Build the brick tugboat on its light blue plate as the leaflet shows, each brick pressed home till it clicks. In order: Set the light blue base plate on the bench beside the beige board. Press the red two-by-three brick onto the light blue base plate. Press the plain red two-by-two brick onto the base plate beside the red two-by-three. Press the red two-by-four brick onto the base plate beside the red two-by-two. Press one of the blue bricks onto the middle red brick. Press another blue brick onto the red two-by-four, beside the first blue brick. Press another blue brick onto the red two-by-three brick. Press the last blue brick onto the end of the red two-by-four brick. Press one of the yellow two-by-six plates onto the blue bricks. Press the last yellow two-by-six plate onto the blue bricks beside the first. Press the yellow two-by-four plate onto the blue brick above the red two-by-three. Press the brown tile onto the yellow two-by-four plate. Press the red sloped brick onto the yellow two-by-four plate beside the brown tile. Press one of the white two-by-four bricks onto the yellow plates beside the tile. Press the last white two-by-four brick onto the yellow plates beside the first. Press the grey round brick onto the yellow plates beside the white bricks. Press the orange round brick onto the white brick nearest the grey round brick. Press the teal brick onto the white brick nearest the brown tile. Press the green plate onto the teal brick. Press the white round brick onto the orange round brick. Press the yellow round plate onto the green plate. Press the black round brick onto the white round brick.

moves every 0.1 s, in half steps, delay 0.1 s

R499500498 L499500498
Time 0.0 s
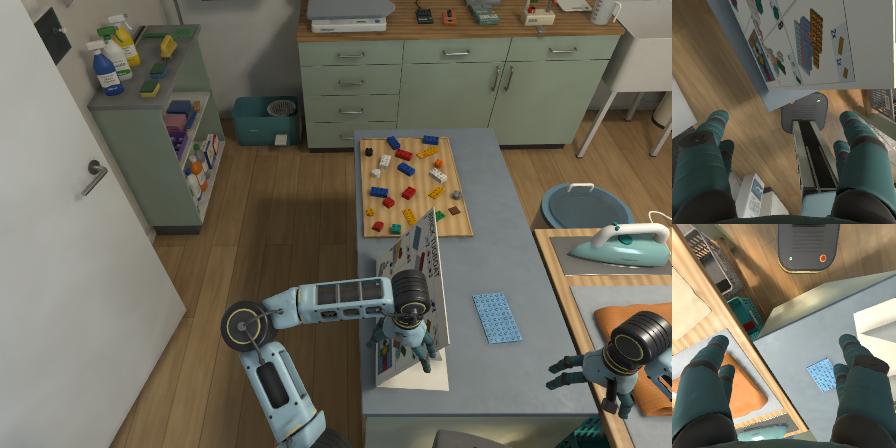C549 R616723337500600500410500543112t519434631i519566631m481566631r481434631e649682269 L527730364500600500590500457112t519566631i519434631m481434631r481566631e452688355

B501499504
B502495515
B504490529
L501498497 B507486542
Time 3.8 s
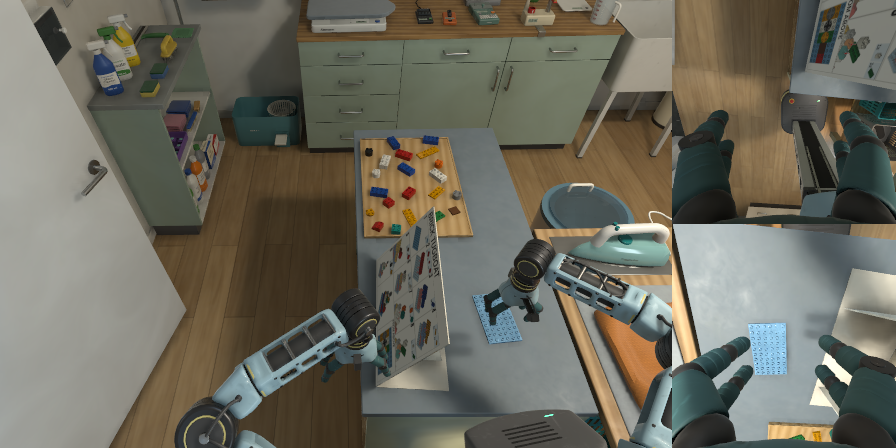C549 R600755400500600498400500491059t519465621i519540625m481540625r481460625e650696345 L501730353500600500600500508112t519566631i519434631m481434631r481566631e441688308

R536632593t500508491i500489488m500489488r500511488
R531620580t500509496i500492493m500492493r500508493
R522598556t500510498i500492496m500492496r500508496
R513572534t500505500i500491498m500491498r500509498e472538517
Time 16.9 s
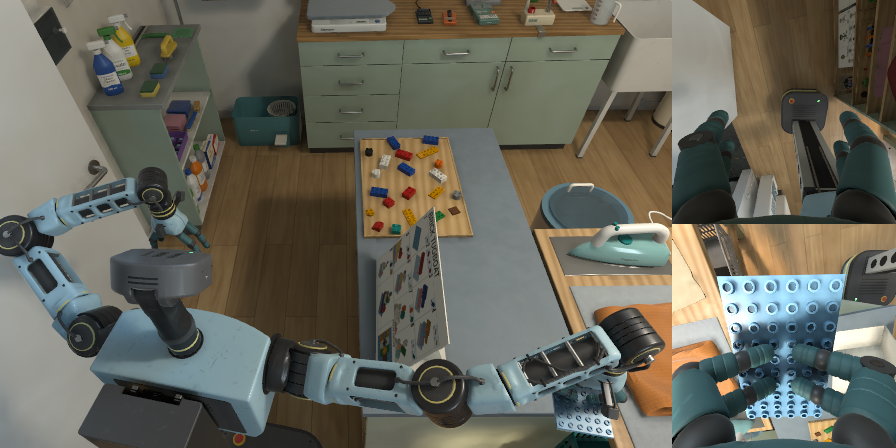C549 R608717341500600500402500519014t519484609i519514609m481515609r481485609e538691330 L387730444500600500598500481112t519566631i519434631m481434631r481566631e317688417

B556502506
B557502506
B559502506
B561502506
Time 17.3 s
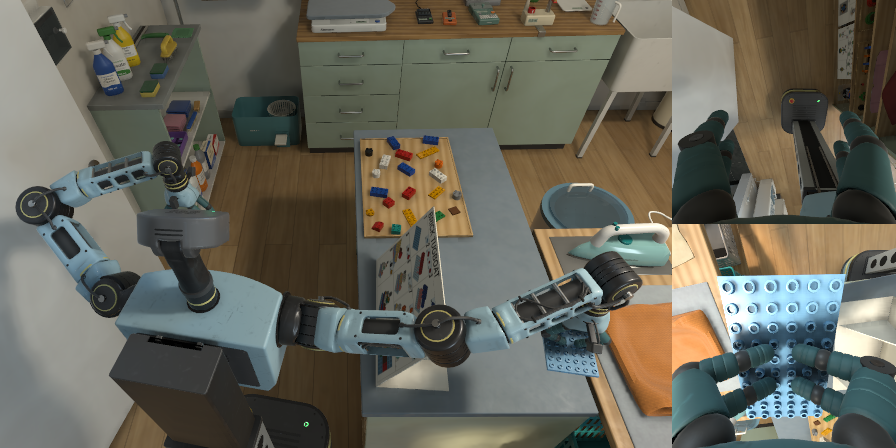C549 R612717370500600500401500517014t519484609i519514609m481515609r481485609e543691357 L389730469500600500598500483112t519566631i519434631m481434631r481566631e319688440

B562503506
B563503506
B564502507
B565502507
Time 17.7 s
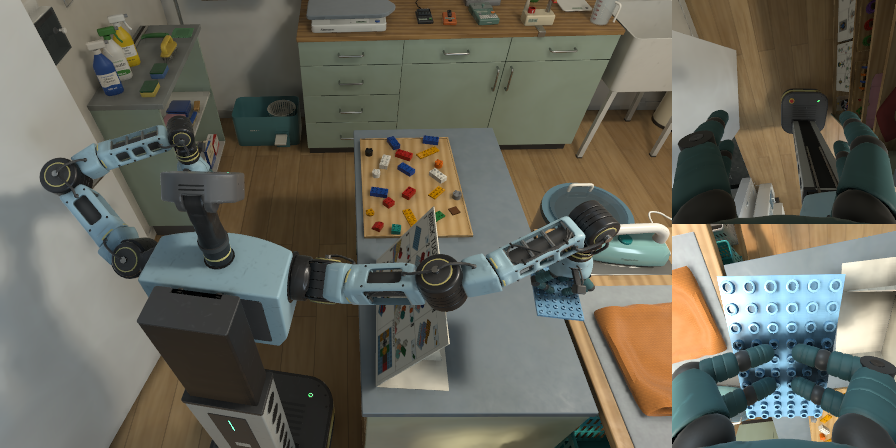C549 R616717401500600500401500515014t519484609i519514609m481515609r481485609e546691388 L391730496500600500599500484112t519566631i519434631m481434631r481566631e322688466

B566503507
B566503506
B567503507
B567503507
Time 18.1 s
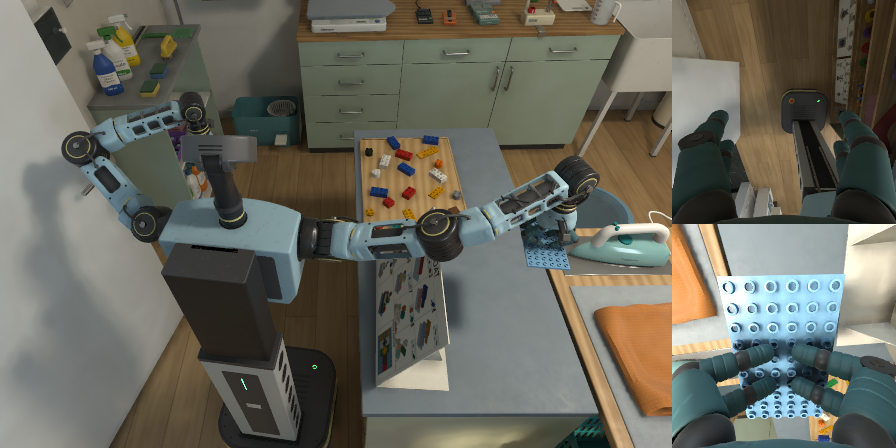C549 R619717430500600500401500514014t519484609i519514609m481515609r481485609e549691411 L392730521500600500599500486112t519566631i519434631m481434631r481566631e323688486

B567503507
B567502507
B567502507
B566503506
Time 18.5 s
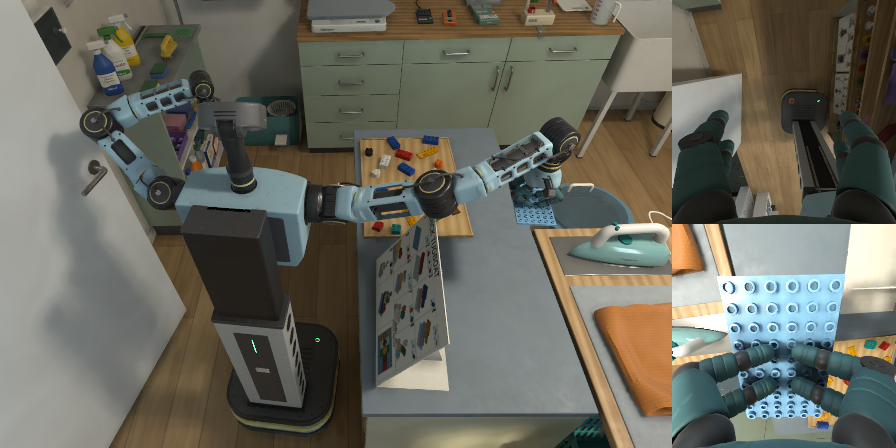C549 R622717468500600500401500511014t519484609i519514609m481515609r481485609e553691452 L393730553500600500599500489112t519566631i519434631m481434631r481566631e325688520

B566503506
B565502507
B564502507
B564503506
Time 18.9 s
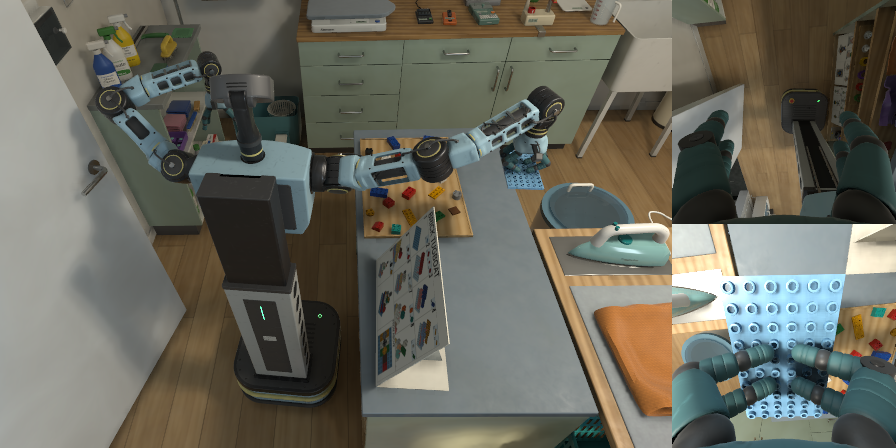C549 R623717501500600500400500509014t519484609i519514609m481515609r481485609e555691483 L393730581500600500600500491112t519566631i519434631m481434631r481566631e325688547

B563503506
Rt500504498i500492494m500494496 B561502506
B559502506
B558502506
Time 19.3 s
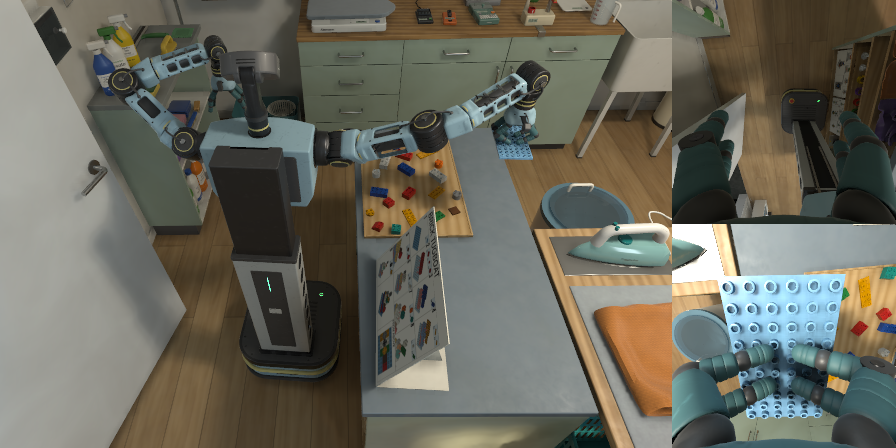C549 R624717532500600500400500507014t519484609i519514609m481514609r481485609e556691512 L393730608500600500600500493112t519566631i519434631m481434631r481566631e326688572

B556502506
B554502506
B552502505
B551502505
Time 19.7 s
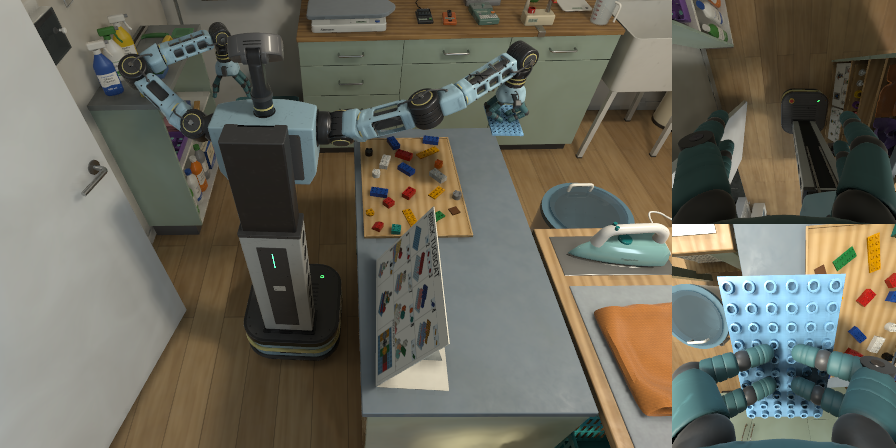C549 R625717559500600500400500505014t519484609i519514609m481514609r481485609e557691539 L392730631500600500600500494112t519566631i519434631m481434631r481566631e326688595

B548502505
B546502505
B543502504
B541502504
